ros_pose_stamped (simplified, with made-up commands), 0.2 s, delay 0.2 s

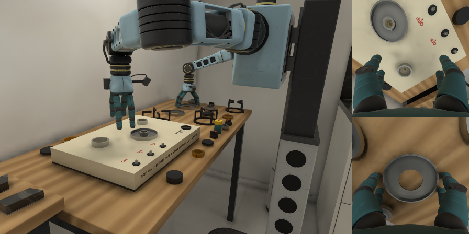R 511 -452 21, 0 0 -100, 67 74 -1, 112, tips 19 -69 129, 19 68 130, -19 68 130, -19 -68 130. L 388 326 143, 0 0 -100, -76 65 0, 112, tips 19 66 131, 19 -66 131, -19 -66 131, -19 66 131. Base. Camera -82 898 361, 43 -86 -28, -89 -45 3
right_pose: {position: {x: 0.5110, y: -0.4523, z: 0.0205}, orientation: {x: -0.359, y: -0.933, z: 0.003, w: 0.000}}
right_gripper: {position: 0.1117}
right_thumb: {thumb_x: 0.0186, thumb_y: -0.0687, thumb_z: 0.1291}
right_index: {index_x: 0.0186, index_y: 0.0680, index_z: 0.1297}
right_middle: {middle_x: -0.0186, middle_y: 0.0680, middle_z: 0.1297}
right_ring: {ring_x: -0.0186, ring_y: -0.0680, ring_z: 0.1298}
left_pose: {position: {x: 0.3882, y: 0.3260, z: 0.1434}, orientation: {x: -0.418, y: 0.909, z: 0.000, w: 0.001}}
left_gripper: {position: 0.1117}
left_thumb: {thumb_x: 0.0189, thumb_y: 0.0659, thumb_z: 0.1308}
left_index: {index_x: 0.0186, index_y: -0.0657, index_z: 0.1310}
left_middle: {middle_x: -0.0186, middle_y: -0.0663, middle_z: 0.1312}
left_ring: {ring_x: -0.0186, ring_y: 0.0662, ring_z: 0.1315}
base: {forward: 0.0000, left: 0.0000, turn_left: 0.000}

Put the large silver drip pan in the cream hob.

right_pose: {position: {x: 0.5109, y: -0.4516, z: 0.0146}, orientation: {x: -0.358, y: -0.934, z: 0.002, w: -0.002}}
right_thumb: {thumb_x: 0.0186, thumb_y: -0.0672, thumb_z: 0.1300}
right_index: {index_x: 0.0186, index_y: 0.0666, index_z: 0.1301}
right_middle: {middle_x: -0.0186, middle_y: 0.0666, middle_z: 0.1301}
right_ring: {ring_x: -0.0186, ring_y: -0.0666, ring_z: 0.1301}
left_pose: {position: {x: 0.3879, y: 0.3261, z: 0.1434}, orientation: {x: -0.418, y: 0.909, z: 0.000, w: 0.001}}
left_thumb: {thumb_x: 0.0188, thumb_y: 0.0668, thumb_z: 0.1313}
left_index: {index_x: 0.0186, index_y: -0.0661, index_z: 0.1317}
left_middle: {middle_x: -0.0186, middle_y: -0.0662, middle_z: 0.1313}
left_ring: {ring_x: -0.0186, ring_y: 0.0661, ring_z: 0.1316}
base: {forward: -0.0003, left: 0.0000, turn_left: 0.000}
